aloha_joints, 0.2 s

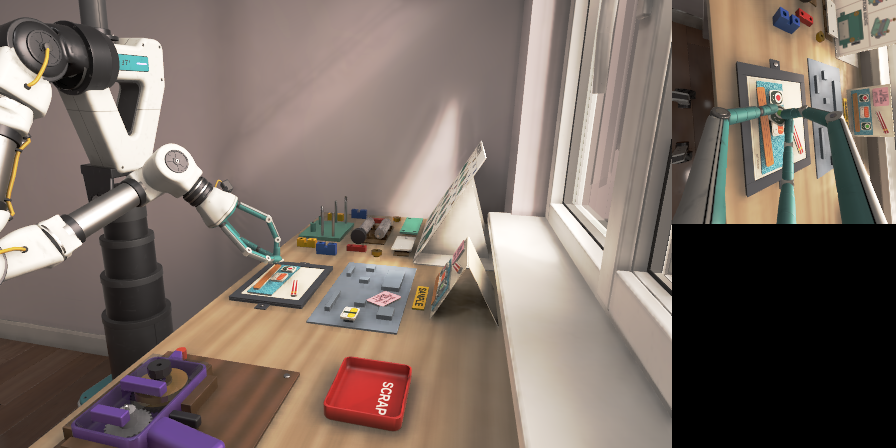R joints 13 36 -70 142 -5 -74 100, 383 43 56, 53 46 -71, 83 -44 34, 8, tips 0 -17 199, 1 0 195, -5 13 198. Torso joints 333. Base. Camera 871 -795 395, -36 89 -27, 93 38 -1
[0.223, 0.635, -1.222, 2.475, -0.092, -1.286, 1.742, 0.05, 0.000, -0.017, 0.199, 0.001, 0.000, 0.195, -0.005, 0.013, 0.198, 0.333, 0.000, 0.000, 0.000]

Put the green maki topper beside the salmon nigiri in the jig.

[0.106, 0.436, -1.201, 2.382, -0.435, -1.568, 1.997, 0.00, 0.000, -0.010, 0.197, 0.004, 0.002, 0.196, -0.004, 0.003, 0.196, 0.333, 0.000, 0.000, 0.000]
